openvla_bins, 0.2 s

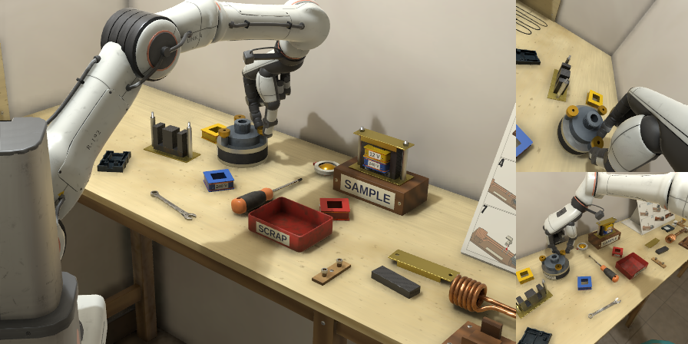R 11 -102 1857, 1 90 44, -46 -39 80, 8, tips 22 45 177, 22 86 178, 10 63 89, -14 60 80, -31 59 73. Base. Camera 799, 1 -90 -43

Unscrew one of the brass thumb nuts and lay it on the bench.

128 128 128 128 126 127 0 128 128 128 128 128 128 128 128 128 128 128 128 128 128 128 128 128 128
